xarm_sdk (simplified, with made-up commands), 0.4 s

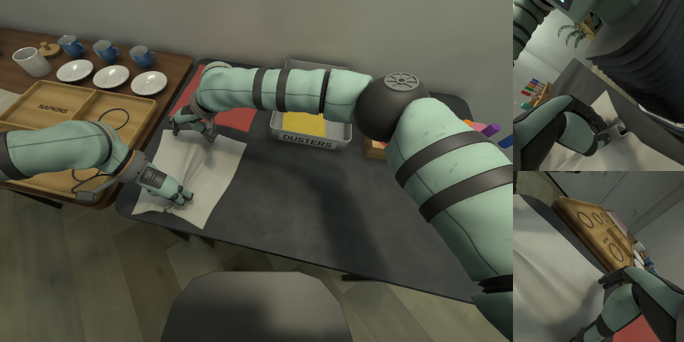R 531 173 22, 4 3 -100, 25 97 4, 81, tips 12 -11 103, 18 89 104, 3 90 105. L 352 185 12, 3 -3 -100, 26 97 -2, 4, tips 12 -32 103, 17 -47 104, 3 -51 105. Base. Head 0 49. Camera 181 2 467, 48 0 -88, 0 -100 0
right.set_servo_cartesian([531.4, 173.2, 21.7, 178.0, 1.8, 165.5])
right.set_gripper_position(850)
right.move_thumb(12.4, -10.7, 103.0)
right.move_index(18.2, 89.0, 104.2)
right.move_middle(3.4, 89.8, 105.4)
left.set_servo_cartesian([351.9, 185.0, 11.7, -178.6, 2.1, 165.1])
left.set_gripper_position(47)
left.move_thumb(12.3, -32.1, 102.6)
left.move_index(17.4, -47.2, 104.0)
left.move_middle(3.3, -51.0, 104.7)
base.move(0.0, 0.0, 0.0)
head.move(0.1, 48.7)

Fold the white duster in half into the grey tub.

right.set_servo_cartesian([531.8, 173.7, 11.5, 177.9, 1.8, 165.4])
right.move_thumb(12.4, -10.9, 102.9)
right.move_index(18.2, 89.1, 104.7)
right.move_middle(3.4, 89.9, 105.7)
left.set_servo_cartesian([352.0, 185.4, 9.3, -178.6, 2.0, 165.1])
left.set_gripper_position(0)
left.move_thumb(14.2, -44.1, 98.6)
left.move_index(17.3, -41.1, 101.6)
left.move_middle(3.4, -47.7, 103.6)
base.move(0.0, 0.1, 0.0)
head.move(0.2, 48.8)
